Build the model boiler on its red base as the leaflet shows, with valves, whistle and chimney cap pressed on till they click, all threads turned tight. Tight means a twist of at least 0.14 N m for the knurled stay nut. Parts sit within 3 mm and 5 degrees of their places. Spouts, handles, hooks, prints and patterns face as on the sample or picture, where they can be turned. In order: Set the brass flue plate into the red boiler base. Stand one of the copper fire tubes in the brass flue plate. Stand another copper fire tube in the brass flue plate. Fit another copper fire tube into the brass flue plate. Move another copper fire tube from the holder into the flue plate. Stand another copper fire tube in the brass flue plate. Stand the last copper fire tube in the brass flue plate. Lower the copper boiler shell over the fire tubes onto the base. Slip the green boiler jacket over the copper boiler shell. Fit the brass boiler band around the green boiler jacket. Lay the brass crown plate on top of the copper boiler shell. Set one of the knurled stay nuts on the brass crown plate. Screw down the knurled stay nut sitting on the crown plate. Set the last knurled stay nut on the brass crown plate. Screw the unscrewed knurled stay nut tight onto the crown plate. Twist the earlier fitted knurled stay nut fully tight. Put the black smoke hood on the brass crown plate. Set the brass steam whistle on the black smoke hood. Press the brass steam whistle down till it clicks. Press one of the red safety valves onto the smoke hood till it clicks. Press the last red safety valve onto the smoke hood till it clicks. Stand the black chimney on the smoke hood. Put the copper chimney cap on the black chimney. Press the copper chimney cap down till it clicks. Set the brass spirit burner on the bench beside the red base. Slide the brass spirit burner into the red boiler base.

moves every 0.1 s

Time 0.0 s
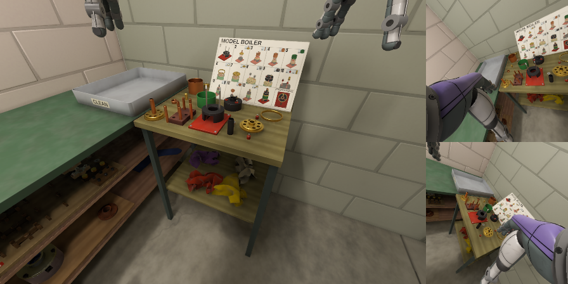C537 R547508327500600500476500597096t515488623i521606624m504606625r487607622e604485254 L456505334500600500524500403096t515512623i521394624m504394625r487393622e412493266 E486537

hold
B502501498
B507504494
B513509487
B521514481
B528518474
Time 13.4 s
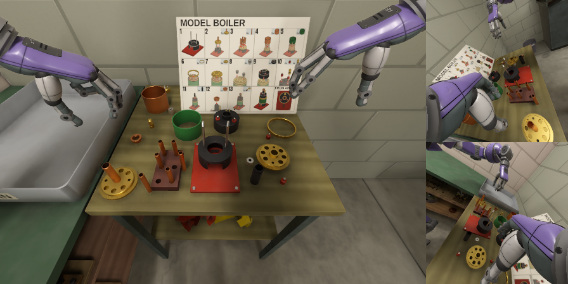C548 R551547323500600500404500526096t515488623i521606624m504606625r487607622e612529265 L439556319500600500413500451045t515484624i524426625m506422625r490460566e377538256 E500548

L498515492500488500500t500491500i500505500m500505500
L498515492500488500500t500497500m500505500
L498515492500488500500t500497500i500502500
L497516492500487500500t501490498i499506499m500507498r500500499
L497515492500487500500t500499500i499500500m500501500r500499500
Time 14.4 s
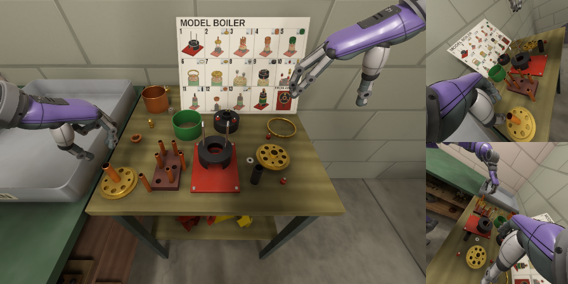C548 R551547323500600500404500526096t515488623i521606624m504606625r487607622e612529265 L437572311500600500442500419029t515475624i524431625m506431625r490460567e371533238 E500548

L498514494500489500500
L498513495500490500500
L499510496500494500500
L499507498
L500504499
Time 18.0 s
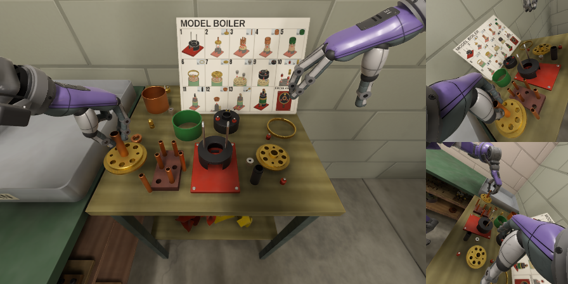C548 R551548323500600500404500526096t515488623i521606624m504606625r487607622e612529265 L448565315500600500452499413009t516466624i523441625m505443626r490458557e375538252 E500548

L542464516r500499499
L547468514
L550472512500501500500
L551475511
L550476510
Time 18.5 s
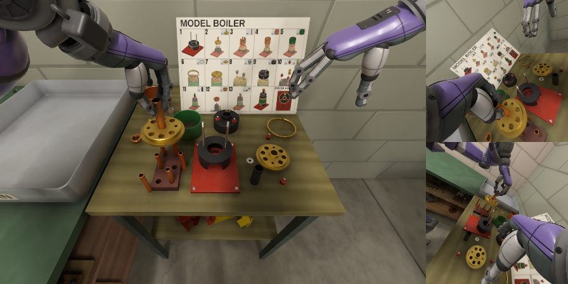C548 R551548324500600500404500526096t515488623i521606624m504606625r487607622e612529265 L472551322499600499451499413009t516466624i523441625m505443625r490457556e394539281 E500548

L551476510
L550478509501501500500t500483493r500499499e544481532
L545483508
L537489507
L527501505
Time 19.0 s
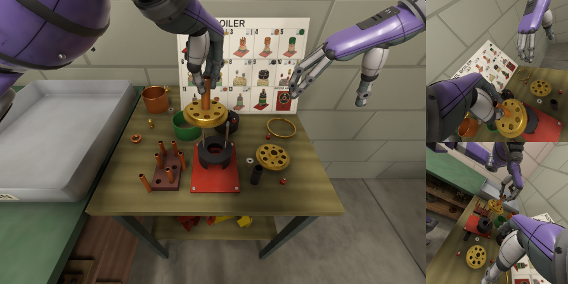C548 R551548324500600500404500526096t515488623i521606624m504606625r487607622e612529265 L495543327499600500450499413009t516466623i523441625m505443625r490456555e416531297 E500548

L517512503
L508516502
L503513501
L500506500
hold
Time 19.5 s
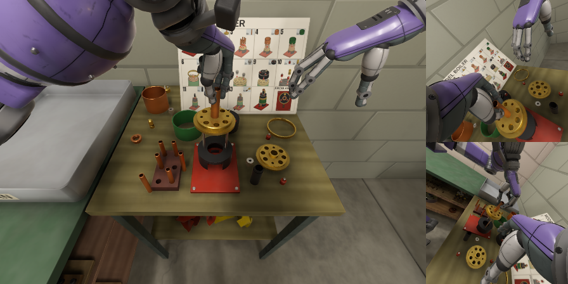C548 R551548324500600500404500526096t515488623i521606624m504606625r487607622e612529265 L498549327499600500450500413009t516466623i523441625m505443625r490456555e419535298 E500548

L500498499t499483494m501508496
hold
hold
hold
hold
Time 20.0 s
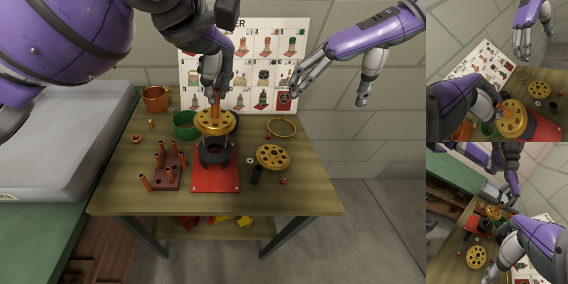C548 R551548324500600500404500526096t515488623i521606624m504606625r487607622e612529265 L498549327499600500450500413009t515466624i524441625m507442625r490456555e419535298 E500548

L499498500501503499500
L499498500504507497500
L499500499505508496500
L499503499
L500504499
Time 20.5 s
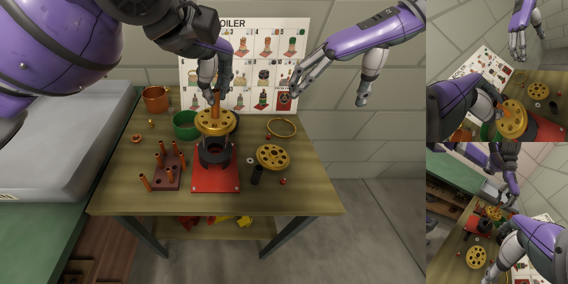C548 R551548324500600500404500526096t515488623i521606624m504606625r487607622e612529265 L498550327504600505443506418009t515466624i524442625m507442625r490456555e416538296 E500548

L500504500
L500504500
L500505500
L500503500
L500501500
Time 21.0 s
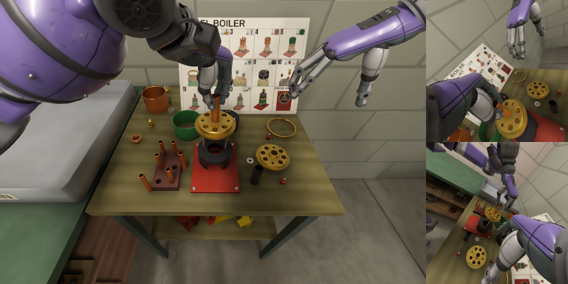C548 R551548324500600500404500526096t515488623i521606624m504606625r487607622e612529265 L498553327503600505443506418009t515466624i524441625m507442625r490456555e415539295 E500548

hold
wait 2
L500504499
L500512499
L500521499
L500526500
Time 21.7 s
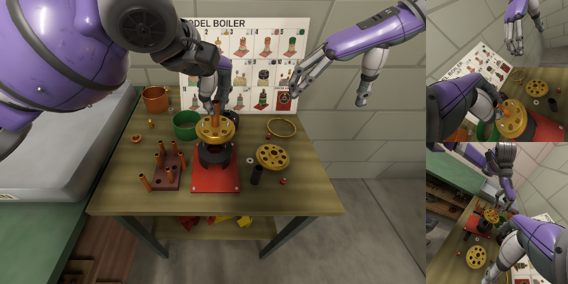C548 R551548324500600500404500526096t515488623i521606624m504606625r487607622e612529265 L498558327503600505443506418009t515466624i524441625m507442625r490456555e414542295 E500548

L500528500e494514494
L500526500e494512494
L500523499t501482494
L500518499
L500513500
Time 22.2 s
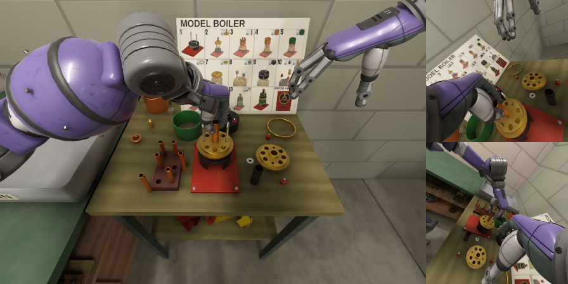C548 R551548324500600500404500526096t515488623i521606624m504606625r487607622e612529265 L498571327503600505443506418009t516466624i524441625m507442625r490456555e412549292 E500548

L500509500
L500504500
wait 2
L500501500t500491497i499505498m499504498
Lt500501500i500500501m500501500
Li500499500m500499500
Lt500501500i500498500m501498500
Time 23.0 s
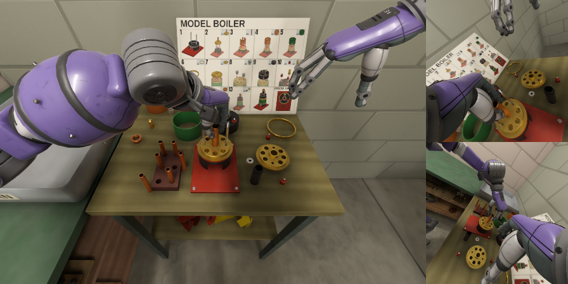C548 R551548324500600500404500526096t515488623i521606624m504606625r487607622e612529265 L498574327504600505443506418013t516468624i524440626m506441626r490456555e412551291 E500548

Lt500501500i500498499m500497500
Lt500502500i500497500m500497500
Lt500506500i500495500m500492500r500502504
Lt500505500m500494500r500501505
Lt499502500i500497500r500501505
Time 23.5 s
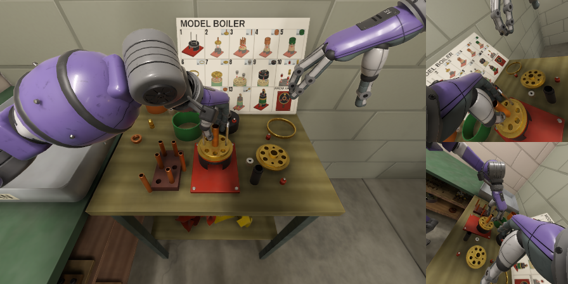C548 R551548324500600500404500526096t515488623i521606624m504606625r487607622e612529265 L498574327503600505443506418025t516474624i524434625m507433626r490458559e412551291 E500548

Lr500501505
L500496500r500501505
L500490500r500501504
L500483500
L500479500
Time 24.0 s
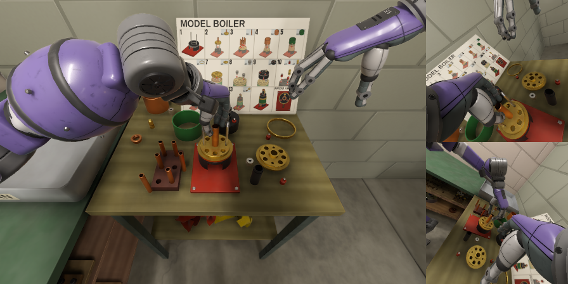C548 R551548324500600500404500526096t515488623i521606624m504606625r487607622e612529265 L498569327504600505443506418025t515473624i524433625m507433626r490459565e412549292 E500548

L500480500
L500485500
L500490500
hold
hold
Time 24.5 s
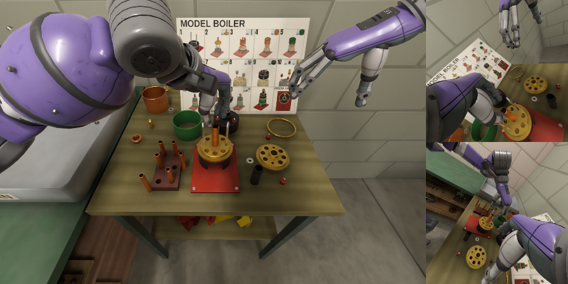C548 R551548324500600500404500526096t515488623i521606624m504606625r487607622e612529265 L498564327503600505443506418025t515473624i524433625m507433626r490459565e413546293 E500548

hold
Lt500501501i500498501m500501499
Lt500509502i499488502m499508494
Lt500523502i496475502m498519478
Lt501532499i496468498m499520463
Lt500529497i494475496m502511462
Li494487496m501503475
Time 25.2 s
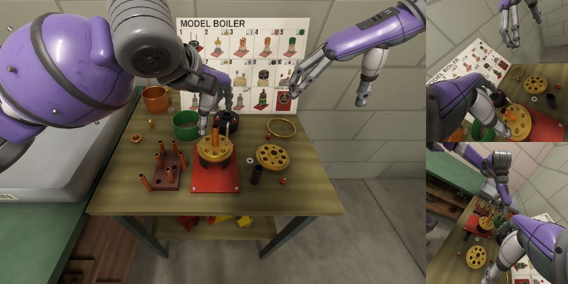C548 R551548324500600500404500526096t515488623i521606624m504606625r487607622e612529265 L498564327503600505443506418063t515505625i519399626m506455587r490459565e413546293 E500548

Lt500507498i496495498
Lm500501495
hold
Lt500494502i500506502
L500498500500501500500t500488502i500513502
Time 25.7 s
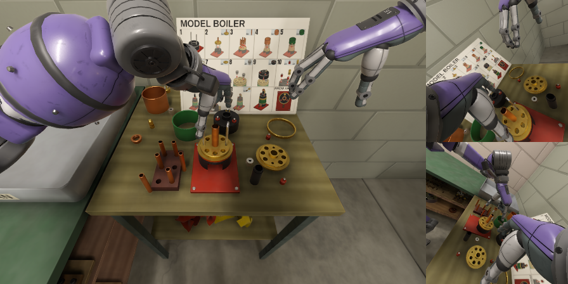C548 R551548324500600500404500526096t515488623i521606624m504606625r487607622e612529265 L498564327503600505443506418067t515509624i515398625m506456574r490459566e413546293 E500548

L499495500500503500500t500485501i500516501
L496492499500504500500i500512500
L493491497500506500500t500492499i500510499
L488492495499507501500t500490500i500512500
L484495494499509501500t500488500i500512500
